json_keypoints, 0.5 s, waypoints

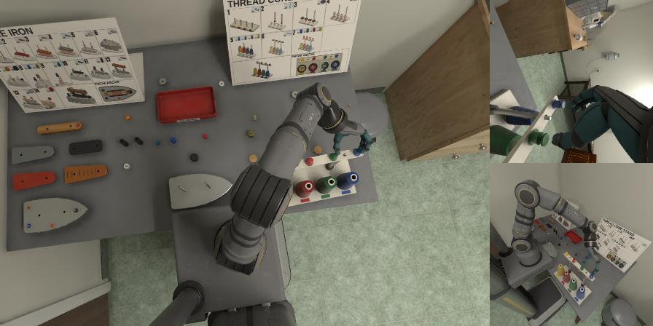R 266 -329 242, -57 -5 -82, 0 -100 5, 51, tips 13 8 104, 18 71 105, 4 71 105. Base. Camera 102 -15 1095, 19 -3 -98, -15 -99 0
{"arm": {"points": [334.8, -323.1, 340.1, 266.1, -293.1, 239.8, 266.4, -364.0, 243.5], "thumb": [12.5, 7.6, 104.2], "index": [17.8, 71.2, 105.3], "middle": [3.7, 71.3, 105.2]}, "base": [0.0, 0.0, 0.000]}

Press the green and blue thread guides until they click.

{"arm": {"points": [333.0, -324.2, 324.4, 264.3, -294.2, 224.2, 264.6, -365.2, 227.9], "thumb": [12.5, 7.5, 104.2], "index": [17.8, 71.3, 105.3], "middle": [3.7, 71.5, 105.2]}, "base": [-0.1, -0.1, 0.000]}
